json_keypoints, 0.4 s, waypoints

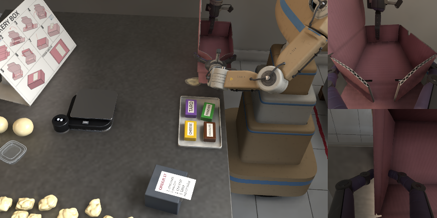R 382 -173 29, 9 4 -99, 2 100 4, 21, tips 0 -19 144, 0 18 144. L 366 28 34, -1 -97 -22, -100 1 0, 126, tips 0 90 136, 0 -88 136. Base. Camera 538 1418 1114, 3 -69 -72, -100 -5 2
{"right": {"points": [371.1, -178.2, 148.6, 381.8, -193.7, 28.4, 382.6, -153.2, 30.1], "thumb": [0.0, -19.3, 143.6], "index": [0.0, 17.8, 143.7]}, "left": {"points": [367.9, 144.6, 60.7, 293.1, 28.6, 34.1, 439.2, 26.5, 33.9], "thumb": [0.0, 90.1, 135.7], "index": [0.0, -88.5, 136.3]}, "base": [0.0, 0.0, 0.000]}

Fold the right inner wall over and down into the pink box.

{"right": {"points": [370.6, -184.3, 149.3, 381.3, -187.1, 29.4, 381.6, -167.1, 30.6], "thumb": [0.0, 5.5, 133.5], "index": [0.0, -13.5, 129.4]}, "left": {"points": [367.0, 144.2, 61.1, 292.2, 28.3, 34.5, 438.3, 26.1, 34.4], "thumb": [0.0, 90.0, 135.7], "index": [0.0, -89.3, 136.6]}, "base": [0.0, -0.2, 0.000]}
